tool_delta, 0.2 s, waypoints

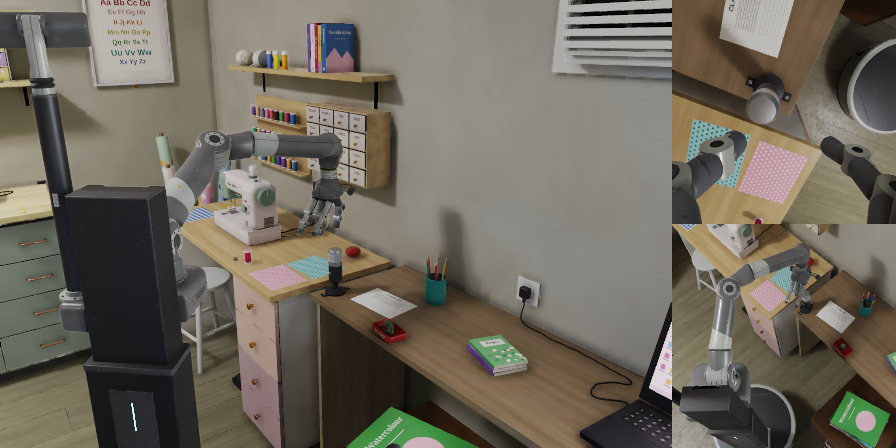R -32 632 1850, -2 100 -3, -57 -3 -82, 73, tips 0 -49 176, 30 122 159, 0 47 178, -30 124 157. Base. Camera 902, 0 32 95, 100 1 0

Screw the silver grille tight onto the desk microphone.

done
